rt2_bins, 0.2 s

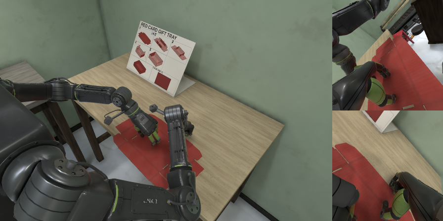R 512 -153 823, -19 -3 -98, 97 11 -20, 27, tips 16 19 107, 16 77 108, 6 44 74, -10 40 66, -21 39 59. L 421 -61 837, 15 -2 -99, -2 100 -2, 53, tips 15 -12 124, 24 -78 125, 6 -81 125, -10 -40 66, -21 -39 60. Base. Camera 36 -467 1538, 56 45 -69, 62 -78 0

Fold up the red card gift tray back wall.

0 124 129 130 128 128 128 183 128 128 128 128 128 128 128 128 128 128 128 128 128 128 128 128 128 128 128 128 128 103 128 128 128 128 127 128 128 128 128 128 128 128 128 128 128 128 128 128
